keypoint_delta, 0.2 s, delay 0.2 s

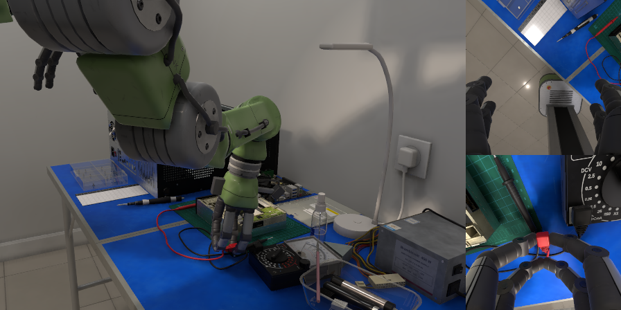R -4 397 729, -19 98 -5, 26 0 -96, 10, tips 18 -13 145, 18 13 145, -18 5 145, -18 -5 145. L -350 116 913, 0 100 0, 96 0 -27, 126, tips 18 74 147, 18 -74 147, -18 -74 147, -18 74 147. Camera 428, 1 28 96, 100 -2 0

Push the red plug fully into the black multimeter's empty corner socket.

R502461499503501488498500506t500524487i500466480m500467477r500533476 L500500500500500500500500500
